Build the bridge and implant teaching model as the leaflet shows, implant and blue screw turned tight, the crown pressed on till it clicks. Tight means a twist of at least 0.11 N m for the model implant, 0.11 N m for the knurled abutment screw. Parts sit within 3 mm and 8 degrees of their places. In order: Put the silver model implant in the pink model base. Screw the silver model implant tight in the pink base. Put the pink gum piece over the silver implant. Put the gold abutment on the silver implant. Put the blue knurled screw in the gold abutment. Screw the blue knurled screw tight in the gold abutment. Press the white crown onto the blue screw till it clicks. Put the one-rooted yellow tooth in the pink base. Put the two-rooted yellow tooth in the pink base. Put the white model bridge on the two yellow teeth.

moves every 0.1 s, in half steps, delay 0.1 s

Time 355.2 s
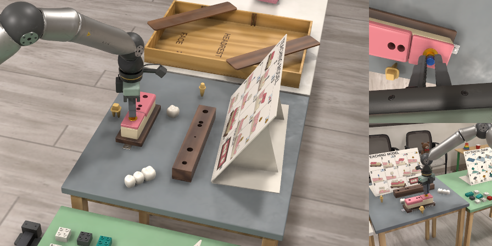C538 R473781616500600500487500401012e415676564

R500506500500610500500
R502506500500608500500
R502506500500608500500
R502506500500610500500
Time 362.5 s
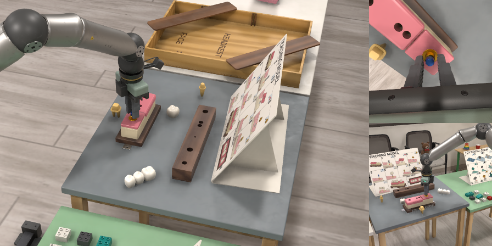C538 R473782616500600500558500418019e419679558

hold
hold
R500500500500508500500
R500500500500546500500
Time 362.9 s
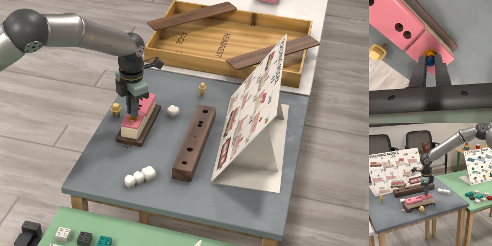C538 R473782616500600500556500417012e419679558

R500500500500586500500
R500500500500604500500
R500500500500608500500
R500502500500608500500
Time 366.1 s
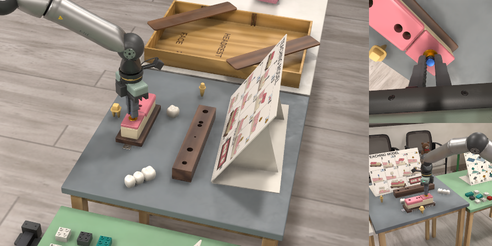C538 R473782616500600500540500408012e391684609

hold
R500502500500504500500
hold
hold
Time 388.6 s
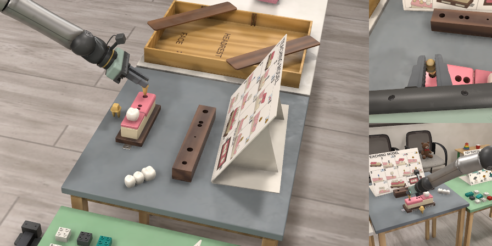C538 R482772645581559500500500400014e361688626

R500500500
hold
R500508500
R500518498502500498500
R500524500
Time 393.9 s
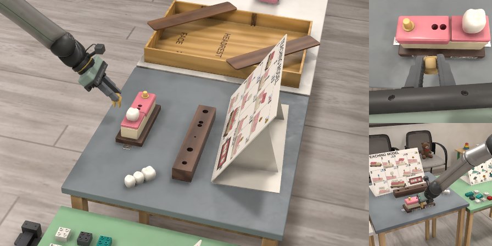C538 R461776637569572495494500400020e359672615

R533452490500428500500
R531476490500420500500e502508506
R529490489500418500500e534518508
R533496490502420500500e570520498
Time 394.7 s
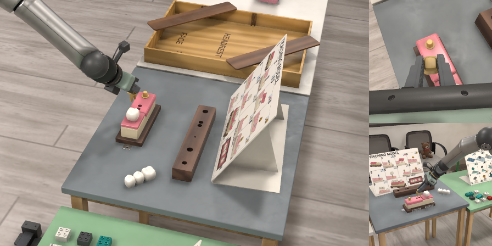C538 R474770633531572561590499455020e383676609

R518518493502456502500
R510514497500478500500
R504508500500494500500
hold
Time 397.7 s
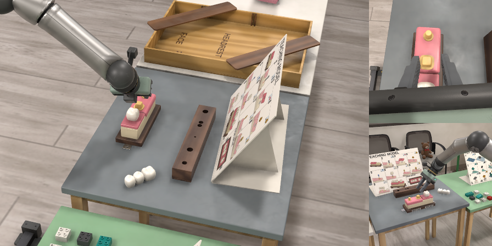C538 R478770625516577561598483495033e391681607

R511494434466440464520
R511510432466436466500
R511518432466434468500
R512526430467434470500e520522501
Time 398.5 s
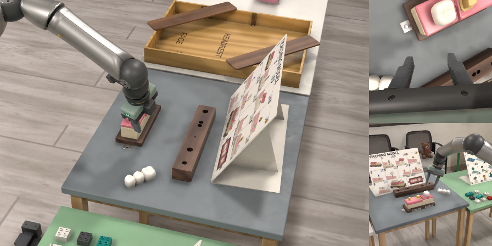C538 R483777595508595530537469588053e399687605

R511532432471426486500e524526495
R511532434472426491500e526530495
R509536434474426495500e526528493
R511536434474426497500e526526491
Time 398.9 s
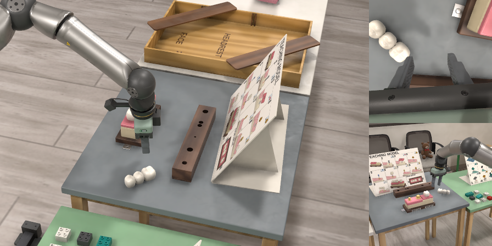C538 R485784580503599513481488598053e405692603

R509536442478436499500e524526491
R506532456484452501500
R503524472490470501500
R503514490
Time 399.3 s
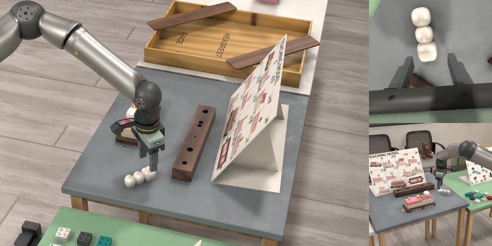C538 R487791570500600501446499584053e410697601

R500508498
hold
hold
hold
R502518502
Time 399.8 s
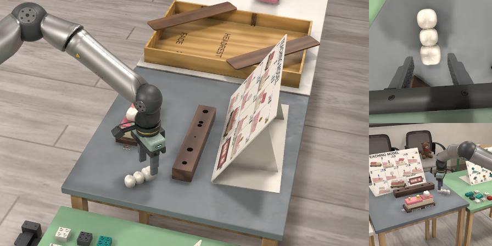C538 R487792570500600500446500584053e410698601

R502536500
R500542500
R498536500
R500522500
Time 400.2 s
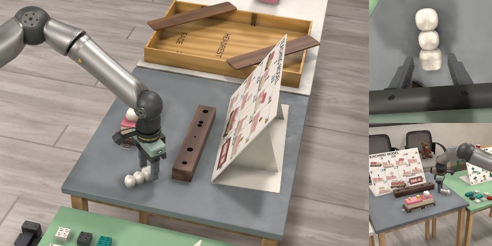C538 R487799570500600500446500584053e412702601

hold
hold
R500500500500500500460
R500500500500500500460
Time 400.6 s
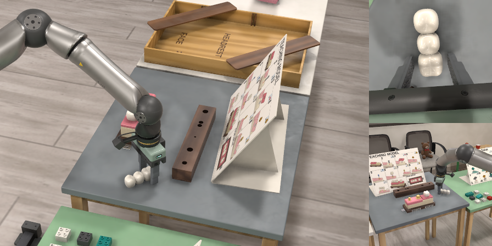C538 R487801570500600500446500584053e412702601

R500500500500500500460
R500500500500500500490
R500500500500500500490
R500500500500500500490
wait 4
R500474502e490492507
R498448506500506500500
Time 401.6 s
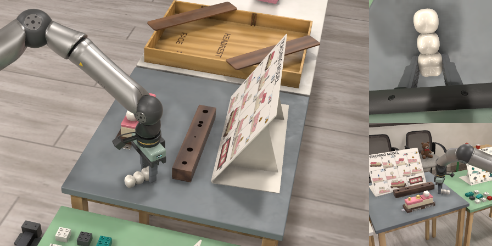C538 R487801570500600500446500584034e411702602

R495426520500522500500
R494416536500542500500
R491422554498560500500
R489438564500574502500e460496536
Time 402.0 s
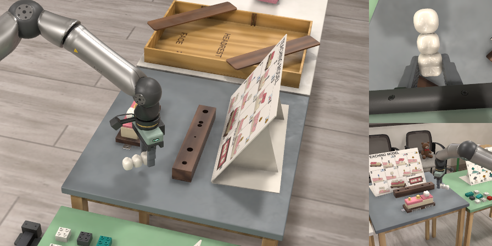C538 R486784576501600500467500594034e404694606

R488454570500580502500e464508538
R488464570500582500500e466510536
R488472571500582500500e468512534
R486478571500582500500e470516533
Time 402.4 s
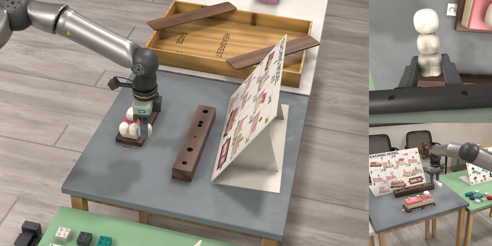C538 R483774591500600500526500596034e397697614

R486482569500582500500e473516529
R486486569502582500500e473518527
R488488570502582500500e479522525
R488490570500582500500
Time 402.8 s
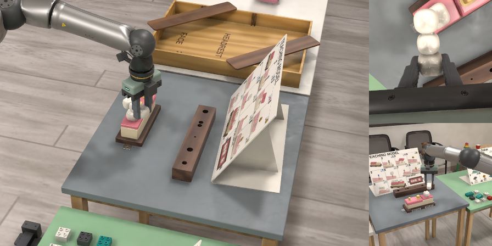C538 R480771607500600500578500563034e391701620

R488494570500580500500
R488498570500580500500
R487510567500578500500e485528519
R489522560500570500500e487536519
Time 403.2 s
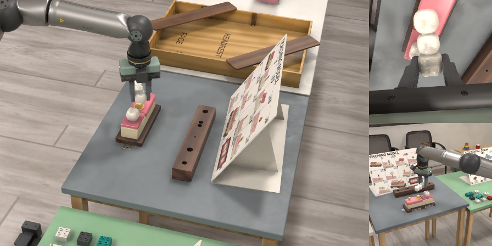C538 R478770622500600500600500507034e387706624

R494536542502548500500
R497542522502528500500
R498530508500512500500
R500514502
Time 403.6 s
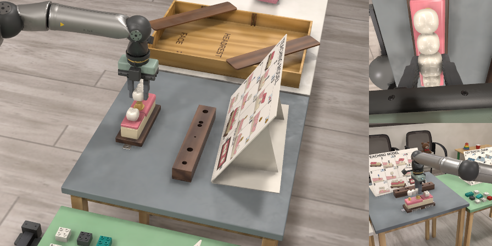C538 R476778630500600500597500475034e386711626

R502504500500500498500
hold
hold
hold
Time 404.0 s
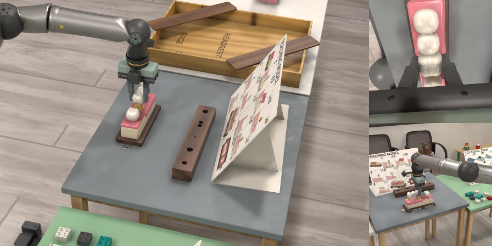C538 R477778630501600500597499474034e386712627

R500508500
R500516500
R500518500
R500516500
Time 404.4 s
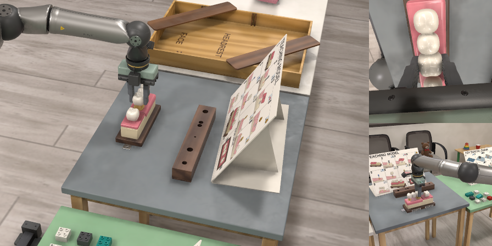C538 R477781630501600500597499474034e386713627

R500514500
R500510500
R500508500
R500508500
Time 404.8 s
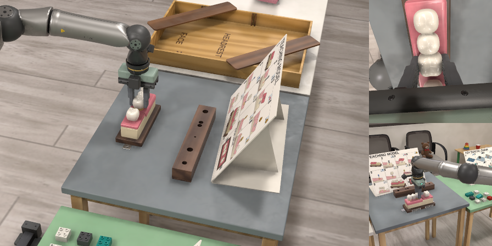C538 R477784630501600500597499475034e387714627

hold
hold
R500500500500500502513
hold
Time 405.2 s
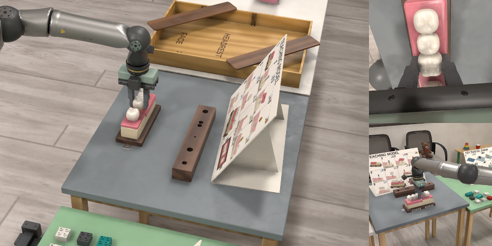C538 R477784630500600500597500475047e387714627

hold
hold
R500498500
R500478500
R500454502e496484498
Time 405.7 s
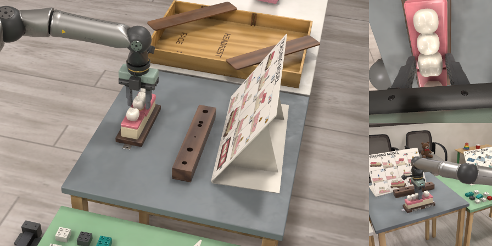C538 R477783630500600500597500475047e387713627

R501430510e498476494
R505416522e503468488
R510416537e513472483
R514428547
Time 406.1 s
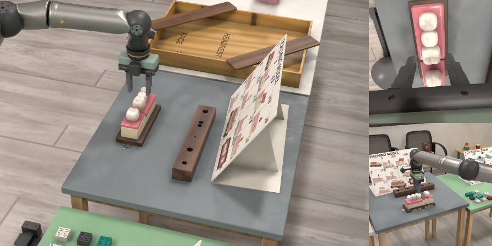C538 R477767634500600500597500474047e388707624

R512448545
R508462532
R503482518
hold
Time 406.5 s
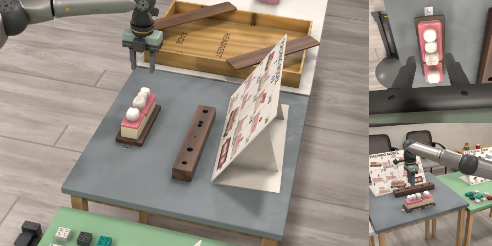C538 R480757642500600500597500475047e392705621

hold
R500500500
hold
hold
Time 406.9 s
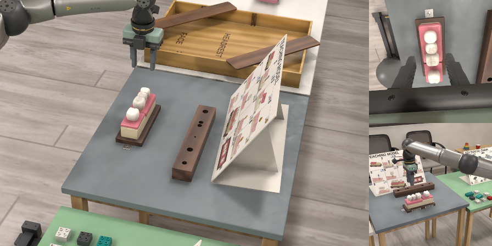C538 R480757642500600500597500475047e392705621

hold
hold
hold
hold
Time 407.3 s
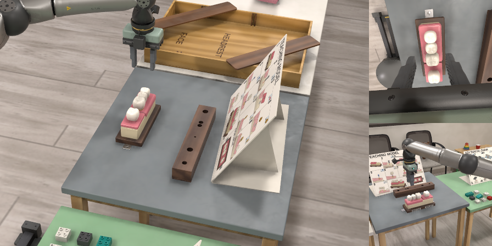C538 R480757642500600500597500475047e392705621

done
